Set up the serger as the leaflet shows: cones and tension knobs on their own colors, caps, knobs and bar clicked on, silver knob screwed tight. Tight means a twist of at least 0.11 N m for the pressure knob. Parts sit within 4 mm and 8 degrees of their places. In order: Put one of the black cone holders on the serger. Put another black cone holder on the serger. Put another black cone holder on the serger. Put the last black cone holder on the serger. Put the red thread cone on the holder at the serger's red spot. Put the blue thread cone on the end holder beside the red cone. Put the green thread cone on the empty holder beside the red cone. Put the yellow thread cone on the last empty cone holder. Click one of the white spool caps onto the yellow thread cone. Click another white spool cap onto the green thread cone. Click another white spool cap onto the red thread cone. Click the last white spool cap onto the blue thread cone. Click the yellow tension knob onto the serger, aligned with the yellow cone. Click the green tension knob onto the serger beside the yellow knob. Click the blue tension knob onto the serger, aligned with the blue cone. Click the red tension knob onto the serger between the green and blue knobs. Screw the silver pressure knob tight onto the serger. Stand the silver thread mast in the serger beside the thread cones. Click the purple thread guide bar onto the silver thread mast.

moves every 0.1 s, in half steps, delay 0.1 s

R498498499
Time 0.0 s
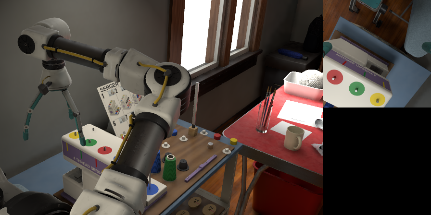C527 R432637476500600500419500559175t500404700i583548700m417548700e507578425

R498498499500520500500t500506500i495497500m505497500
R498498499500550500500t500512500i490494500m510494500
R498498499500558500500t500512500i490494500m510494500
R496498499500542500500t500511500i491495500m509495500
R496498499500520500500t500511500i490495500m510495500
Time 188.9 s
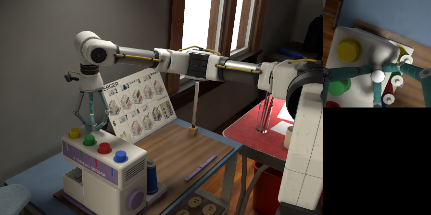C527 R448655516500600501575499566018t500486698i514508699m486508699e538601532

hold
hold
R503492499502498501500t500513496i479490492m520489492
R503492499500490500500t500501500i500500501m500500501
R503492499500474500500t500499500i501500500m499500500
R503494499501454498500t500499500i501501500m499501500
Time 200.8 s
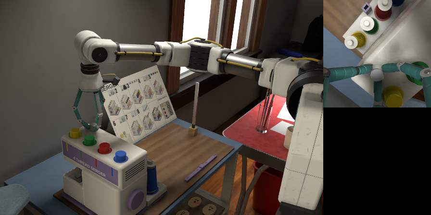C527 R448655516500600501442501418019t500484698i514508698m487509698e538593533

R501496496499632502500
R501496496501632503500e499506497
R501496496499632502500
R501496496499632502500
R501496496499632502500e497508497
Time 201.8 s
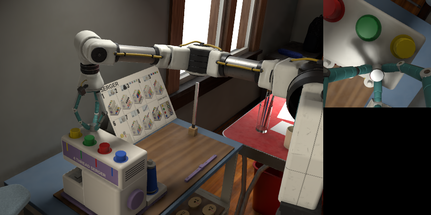C527 R448655516500600501436499577019t500484698i515506698m488510698e538597533

R501494496499626502500i464484483m530474483e497506497
R500494496501592503500i461486482m527472484
Ri460488482m524471484
R500494496502522501500i458491482m523468484
Ri460493483m524466483
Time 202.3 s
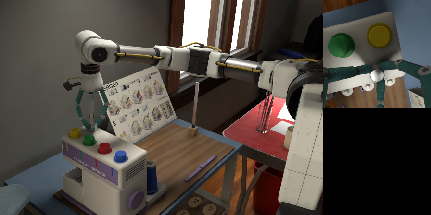C527 R448655516500600501488499599019t500484698i516502698m490513698e538598532

R501496496m524465482
Ri459494482m524464482
Rt500514496i480494493m515485493
Rt500501500i500500501m501500500
Rt500499500i501501500m499500500
Rt500498500i501501500m498500500
Ri501501499m498499499
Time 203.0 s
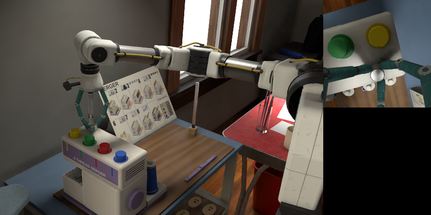C527 R448654516500600502489498599024t500482698i518503699m488515699e538597532

Rt500498500i502502500m498500500
Rt500497500i502502500m497501500
hold
Ri502503500m495500500
Rt500498501i501505501m495498501
Rt500498501i501506501m495497500
Rt500498501
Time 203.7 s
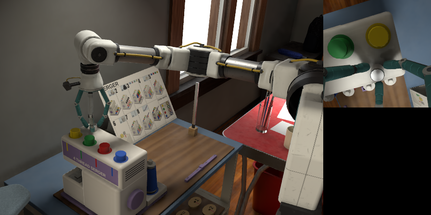C527 R448654516500600502489498599033t500477699i521509699m481514699e538597532

Rm498499500
Rt500499500i500501500
Ri500501500
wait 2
Rt500505500i495498500m504497500
Rt500510500i491495500m509494500
Rt500503499i495497498m505497498
Rt500512496i483490494m517490494
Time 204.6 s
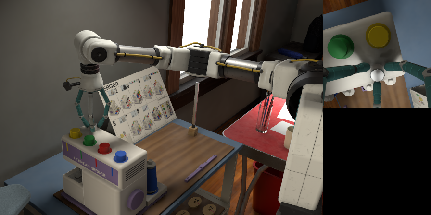C527 R448654516500600502489498599023t500482699i516509700m484509700e538597532

Rt500522491i471483486m529483486
Rt500529489i464479482m536479482
Rt500527489
hold
Rm535481482
Rt500526490
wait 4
R501492498
hold
hold
R503492497499516502500i464481482m536481482
R503492497499532502500
R503492497499554502500
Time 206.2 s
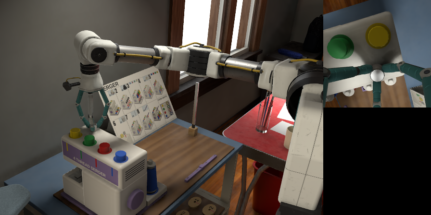C527 R448655516500600501493499600019t500485697i514508698m486508698e538598533

R501492496500566500500
R501494498500556500500i461484481m533479483
R499494497i460487481m530477483
Ri458489481m528475483
Ri457490481m528473483
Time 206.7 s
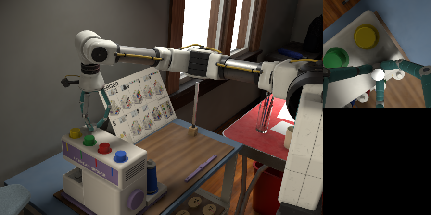C527 R449655516500600501526499597019t500485697i517503698m490512698e538599532

hold
Ri457491481m527471483
Rt500513496i478493493m515486493
Rt500501500i501500500m501500500
Rt500499500m500501500
Rt500499500i501501500m499501500
Rt500498499i501501499m499500499
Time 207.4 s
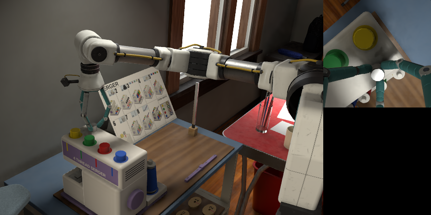C527 R448654516500600501527499596023t500482698i519504699m488514699e538599532

Rt500498499i502502499m499500499
Rt500497500i503502500m498501499
Rt500498500
Rt500499501i501503501m496501501
Rt500498501i500504501m495499501
Ri500505500m495498501
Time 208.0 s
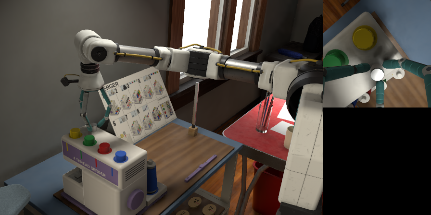C527 R448654516500600501527499596030t500479698i521507699m484515698e538599532

Rt500498501i500504500
Rt500498501i500502500m498499500
Rm498499501
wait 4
Ri500501500
hold
hold
Rt500505500i496497500m506497499
Rt500511500i491494500m510494499
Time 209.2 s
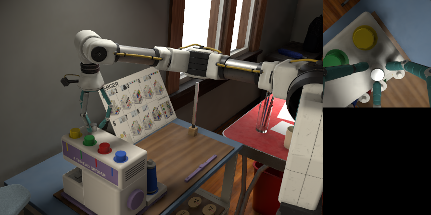C527 R448654516500600501527499596035t500476699i521512699m479512700e538599532

Rt500511500i491494500m510495500
Rt500509497i489494496m512493496
Rt500522490i471484486m530483485
Rt500535482i456475473m545474472
Rt500536482i454474472m546474471
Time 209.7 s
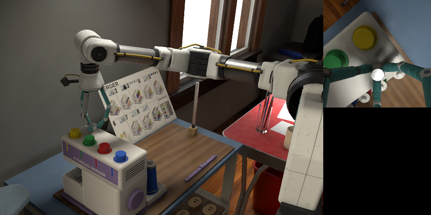C527 R448654516500600501527499596019t500484698i515508699m486508699e538599532

Rt500537482i453474471m548473470
Rt500536483
Ri453473471
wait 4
R501496498500504500500
R501496498500512500500
R501496498500520500500e501496498
R501496498499526502500
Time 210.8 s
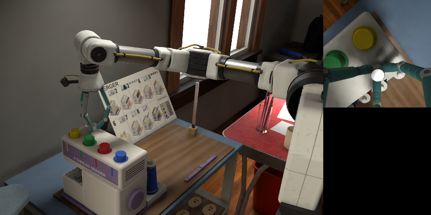C527 R448654516500600501530499595018t500485697i515507698m487508699e537599532

R501496498501530503500i452475471m548472470
R501496498501534503500
R501496498500530500500i450477471
R500496500500520500500t500535484i449478470m545470470
Ri448480471m544468470
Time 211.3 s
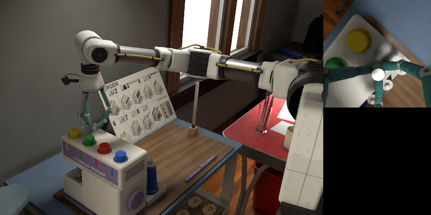C527 R449654516500600501548499587018t500486697i517505698m490510698e538599532

hold
Ri447482471m542467470
hold
Rt500527489i458486480m534475480
Rt500509497i485495495m512490495
Rt500499500i501500500m500500501
Rt500499500i501500500m499501500
Rt500499500i501501500m499501500
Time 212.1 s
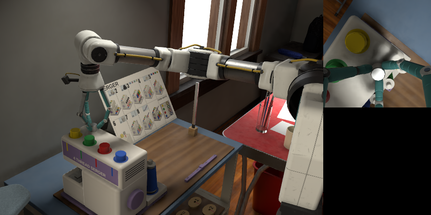C527 R449654516500600501550499586023t500482698i519505699m487511700e538599532

R501498498500502500500t500499500i502501500m499501499
Rt500497499i503502500m498501499
Rm498501499
R501498496
Rt500499501i500502500m496501500
Rt500498502i500504501m496500501
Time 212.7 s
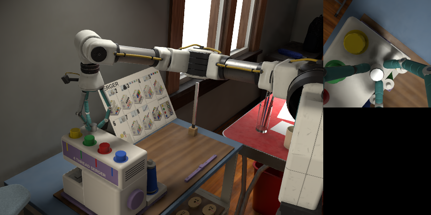C527 R448654516500600501551499586030t500479697i522507699m484513698e538599532

Rt500498502m496499501
Rt500498501i500503500m497499501
hold
Rt500499500
Ri500501500
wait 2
R501478496
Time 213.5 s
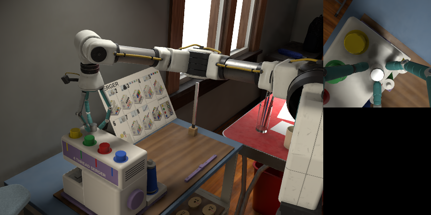C527 R448654516500600501551499586035t500476699i521512699m479512699e537599532

R506458500500498500500
R521428517500490500500e514462519
R541408536500480500500e533432541
R560400559500472500500
R575404571500468500500
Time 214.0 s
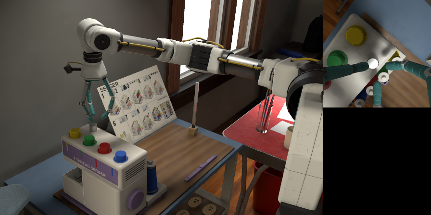C527 R453641521500600502544499590035t500476699i521512699m479512699e542591537

R583414579500466500500
R584420581500466500500
R587424583499466497500
R589428584499466497500e595398553
R590432586499466497500e605384549
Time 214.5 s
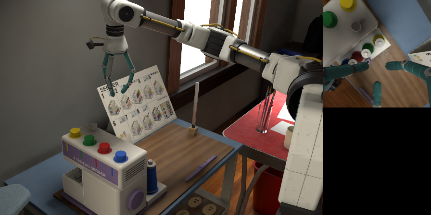C527 R469626538500600501521499598035t500476699i521512699m479512699e556583549

R593434589500468500500e607400545
R596440588498468499500e595450538
R592446591498468499500e590464532
R592448591499468497500e588472527
R596450593501466498500e583480525
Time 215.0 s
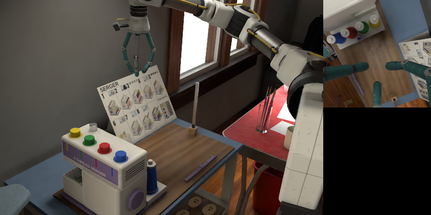C527 R487614557499600500498500600035t500476699i521512699m479512699e577567557

R599454592501466498500e584482521
R598460594500466500500e581486520
R597464595500468500500
R599470596500468500500
R599478596501466498500
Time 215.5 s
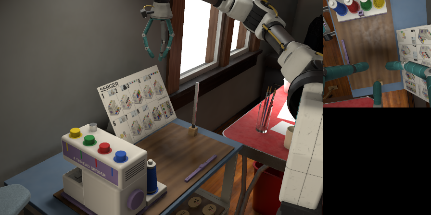C527 R507607577499600500475500597035t500476699i521512699m479512699e593565562

R601484597501466498500
R601494597501466498500
R601504597501468498500e559516509
R600518594501468498500
R596532593503466499500
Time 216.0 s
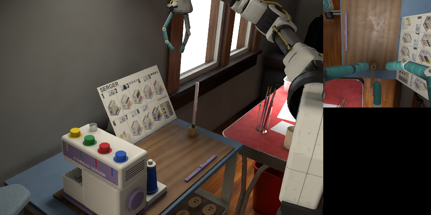C527 R527606598500600500454500589035t500476699i521512699m479512699e606569564

R592550587502466501500
R585568582503466499500
R577586572501466498500
R564600560501466498500
R552614547500466500500
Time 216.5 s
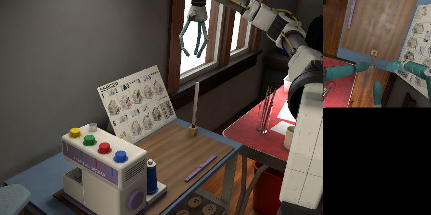C527 R543621614500600500434500575035t500476699i521512699m479512699e616576566

R540624534500468500500
R528632522502468501500e532536500
R519636512502468501500
R509638504
R504638500
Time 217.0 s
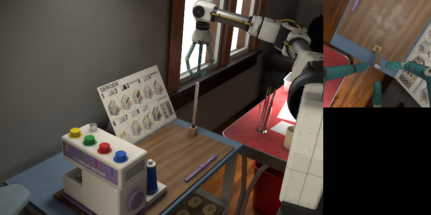C527 R548647620500600500419500559035t500476699i521512699m479512699e623584566

R501640496500496500500
R501634496
R502614494
R501584496
R501548496
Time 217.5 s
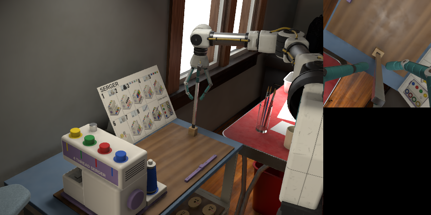C527 R549673620501600500418501557035t500476699i521512699m479512699e623589566

hold
hold
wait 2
R503496497t500502500i498499500m502498500
R504496495t500504500i496498500m504497500
Rt500504500
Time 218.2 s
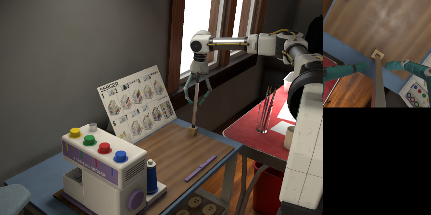C527 R549676620500600500418500557033t500477699i520512699m480511699e623590566

Rt500503499i496498499m504498499
Rt500512496i485491495m516491494
Rt500502500i497498500m504498499
Rt500507498i491495497m510494497
Rt500493503i508505503m491506504
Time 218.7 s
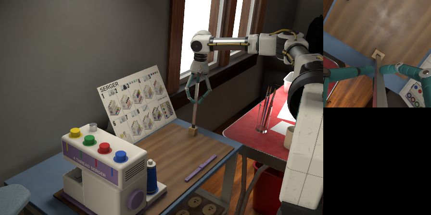C527 R549676620500600500418500557012t500486698i511506697m491505697e624590566

Ri506504502m492505503
Rt500505502i490495501m509496501
Ri487493499m512493498
hold
Ri491496497m509496497
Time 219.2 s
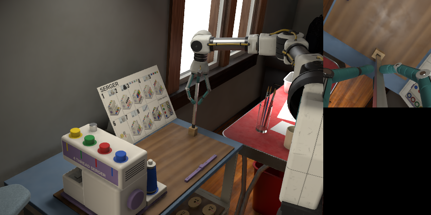C527 R549676620500600500418500557006t500490700i509503700m491503700e624590566

Rt500503500i486495495m514495495
Rt500505500i481494493m519494493
Rt500506499i477493490m523493490
Rt500507498i474493489m526493489
Rt500508497i473494489m527494489
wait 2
R501488496
